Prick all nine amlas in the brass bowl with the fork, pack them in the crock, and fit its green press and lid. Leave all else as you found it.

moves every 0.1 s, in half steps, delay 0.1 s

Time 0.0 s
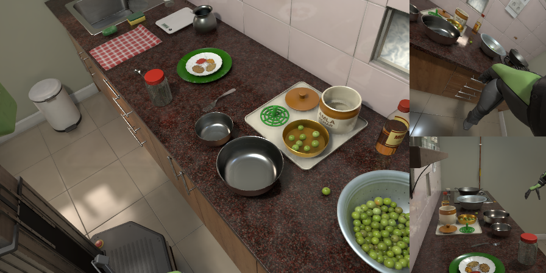C549 R453688297500600500595500532096t515488623i521606624m504606625r487607622e396584255

hold
R502494512503498499500
R503486528507496499500
R509472556515494496500
R512456584525490491500
R511442602533488488500
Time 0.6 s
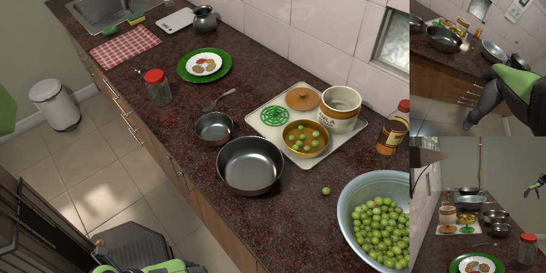C549 R455683306502600508594495535096t515488623i521606624m504606625r487607622e396584255

R508430608538488488500
R505424606540488487500
R502420603541488485500
R499414600541488485500
R497408594541486485500
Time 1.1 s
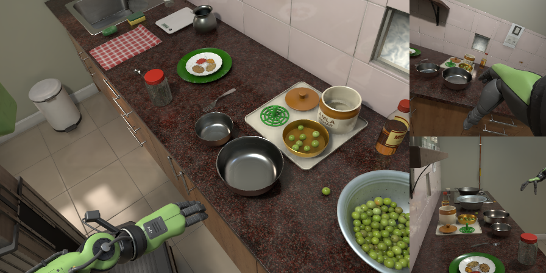C549 R457663335511590542587471539096t515488623i521606624m504606625r487607622e391591255

R495404589544486484500
R490402585544488484500
R485400576542488483500
R482400568542490483500
R484418552534492486500
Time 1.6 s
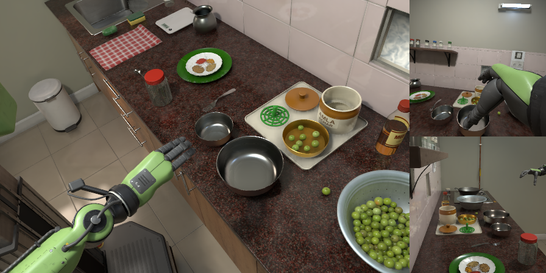C549 R454636359515566574577445533096t515488623i521606624m504606625r487607622e386604257

R488444532524496491500
R495470517515498496500
R497486507
R498496504503500499500
hold
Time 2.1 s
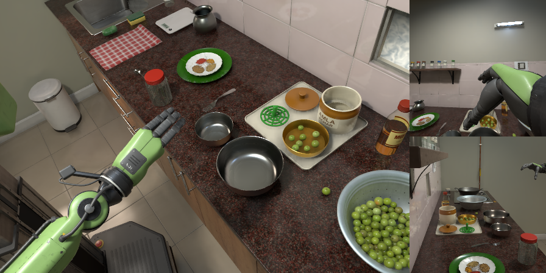C549 R452625366517552584572436526096t515488623i521606624m504606625r487607622e384613260

R500500500
hold
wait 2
Ri501500500r500489501
Ri502500500m501500500r500458494
Rm502500500r502436467
